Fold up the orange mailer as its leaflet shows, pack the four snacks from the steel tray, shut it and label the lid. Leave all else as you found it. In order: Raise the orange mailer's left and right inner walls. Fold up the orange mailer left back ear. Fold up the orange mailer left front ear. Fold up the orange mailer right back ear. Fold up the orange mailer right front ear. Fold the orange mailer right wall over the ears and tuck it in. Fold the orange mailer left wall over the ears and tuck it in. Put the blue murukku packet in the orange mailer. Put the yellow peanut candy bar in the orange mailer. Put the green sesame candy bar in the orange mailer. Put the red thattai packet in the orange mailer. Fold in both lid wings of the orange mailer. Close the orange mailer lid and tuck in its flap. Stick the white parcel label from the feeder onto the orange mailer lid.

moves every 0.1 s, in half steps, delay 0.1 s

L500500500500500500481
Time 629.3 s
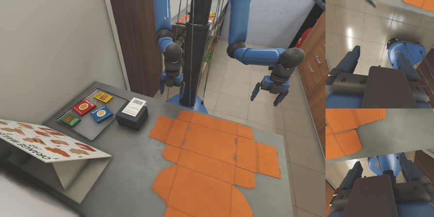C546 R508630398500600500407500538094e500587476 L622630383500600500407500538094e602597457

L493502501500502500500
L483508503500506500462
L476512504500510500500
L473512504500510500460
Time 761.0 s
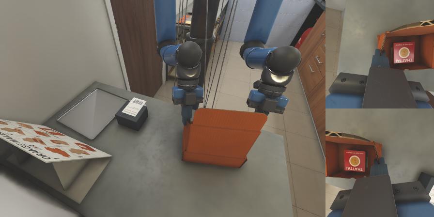C546 R519606333497590457400498503002e503582430 L574607325491590458403502525002e601582421

R517514517480534497500 L489512520483466511500
R509522528466512503500 L499520527469488509500
R504528535460502506500 L504528535459498507500
R503532534456500507500 L504532535458500506500
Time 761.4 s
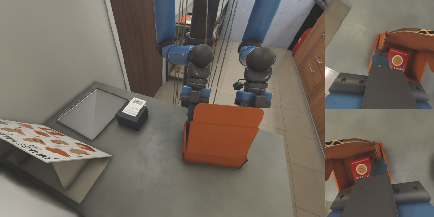C546 R523610336488581442403503524002e499583445 L572610329495581441400497504002e607583438

R501536530456498507500 L507534530456502507500
R500538525456496510500 L507536524455504506500
R499540521459496510500 L509538520458504503500
R499538518460498509500 L507536516460502503500
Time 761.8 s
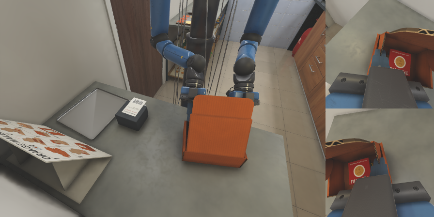C546 R523617343485556418402505521002e489581460 L573617336491556417400495507002e617581456

R497534514467498507500 L504530513466502503500
R497528511475498506523 L503526511475502503500
R499518507484500504500 L501516507484502501500
hold
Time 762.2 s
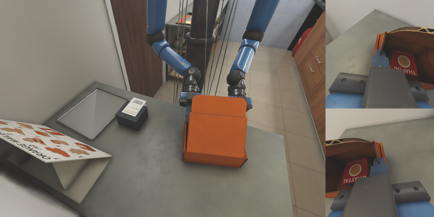C546 R523623345485535407402504517002e486581461 L574624338489535407401496511002e619580459

hold
hold
hold
R499498501500500500515
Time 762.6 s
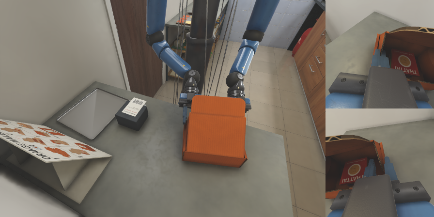C546 R523624345485534407402504518025e486581461 L574624338488534407401496511002e619580459

R490482521504492499500
R480462545510482493512
R479468538511480491500
R483484514508484492500
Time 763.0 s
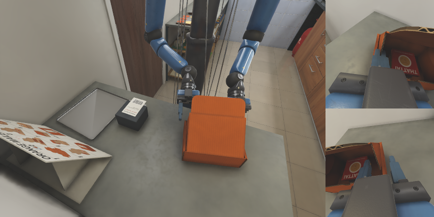C546 R520619351494539408401506509051e482577472 L574624338488534407401496511002e619580459

R486494497507486493500
R487496493507486493500
R487496493507488493500
R484496496507488493500
